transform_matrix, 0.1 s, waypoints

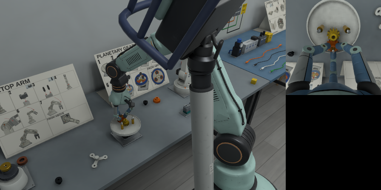R 432 157 880, 1 1 -100, 47 88 1, 16, tips 0 -17 146, 13 7 146, -14 8 146. Base. Camera -298 575 1586, 65 -49 -58, -61 -80 -1
matrix: -0.881 0.473 0.006 0.432 0.473 0.881 0.006 0.157 -0.003 0.008 -1.000 0.880; gripper: 0.016; thumb: 0.000 -0.017 0.146; index: 0.013 0.007 0.146; middle: -0.014 0.008 0.146
base: 0.000 0.000 0.000

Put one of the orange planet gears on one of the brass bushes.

matrix: -0.874 0.486 0.004 0.432 0.486 0.874 0.013 0.157 0.003 0.013 -1.000 0.879; gripper: 0.002; thumb: 0.000 -0.010 0.142; index: 0.004 0.002 0.141; middle: -0.006 0.002 0.141
base: 0.000 0.000 0.001
